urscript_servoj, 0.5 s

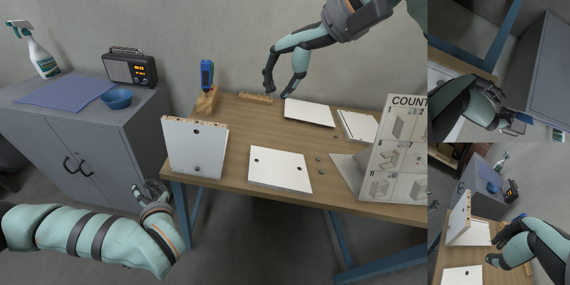R joints 94 84 -33 116 136 -111 72, 438 -218 304, 0 0 -100, 91 42 0, 18, tips 12 24 105, 18 55 105, 4 55 106. L joints 76 33 -84 129 70 -159 54, 464 88 40, 77 63 -1, -51 63 59, 26, tips 13 -20 104, 20 -58 105, 5 -59 106. Torso joints 195. Base. Head -14 32. Camera 178 -23 440, 71 -20 -68, -24 -97 4
servoj([1.6339, 1.4577, -0.5800, 2.0322, 2.3714, -1.9389, 1.2640]) # right
rq_move(199) # right
set_thumb([0.012, 0.024, 0.105]) # right
set_index([0.018, 0.055, 0.105]) # right
set_middle([0.004, 0.055, 0.106]) # right
servoj([1.3328, 0.5745, -1.4668, 2.2472, 1.2142, -2.7809, 0.9408]) # left
rq_move(172) # left
set_thumb([0.013, -0.020, 0.104]) # left
set_index([0.020, -0.058, 0.105]) # left
set_middle([0.005, -0.059, 0.106]) # left
set_torso([0.195])
set_base([0.000, 0.000, 0.0000])
set_head([-0.2448, 0.5629])

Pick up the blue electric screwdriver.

servoj([1.6368, 1.4556, -0.5817, 2.0329, 2.3707, -1.9401, 1.2671]) # right
set_thumb([0.013, 0.025, 0.105]) # right
set_index([0.018, 0.055, 0.106]) # right
servoj([1.3331, 0.5766, -1.4678, 2.2484, 1.2127, -2.7787, 0.9410]) # left
set_base([0.024, -0.098, 0.2900])
